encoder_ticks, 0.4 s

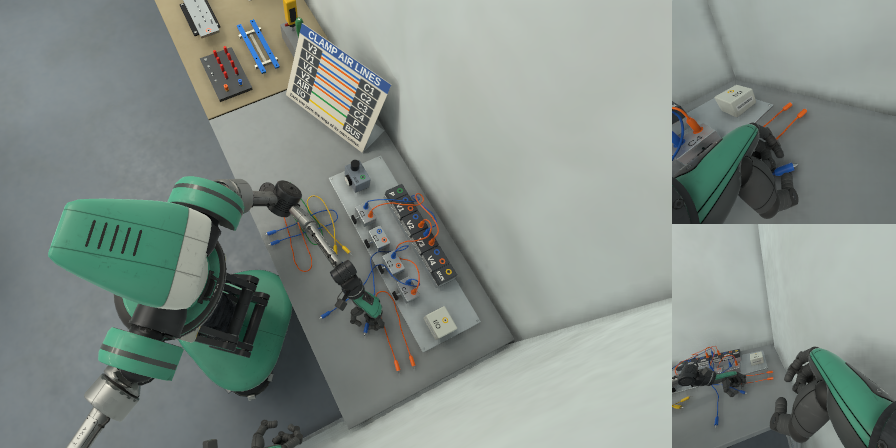R joints 77 109 -57 128 136 -40 13, 415 -258 322, 7 70 -71, 98 9 19, 13, tips 17 27 107, 17 67 108, 6 43 74, -10 41 66, -22 39 60. L joints 37 33 -41 103 37 -57 54, 552 48 26, -1 -51 -86, -100 0 0, 13, tips 17 -27 107, 18 -66 108, 6 -43 75, -10 -40 66, -22 -39 60. Torso joints 231. Base. Camera 511 -168 1425, -9 35 -93, 96 26 0
2929,3289,1394,3499,3592,1596,2195,13,17,27,107,17,67,108,6,43,74,-10,41,66,-22,39,60,2468,2422,1586,3218,2473,1404,2658,13,17,-27,107,18,-66,108,6,-43,75,-10,-40,66,-22,-39,60,231,0,0,2048

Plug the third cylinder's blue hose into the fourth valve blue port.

2929,3289,1394,3499,3592,1596,2195,13,17,26,107,17,67,107,6,43,74,-10,40,66,-22,39,60,2460,2419,1585,3211,2464,1416,2657,13,17,-28,107,18,-67,108,5,-43,74,-10,-39,66,-21,-39,59,231,0,0,2048
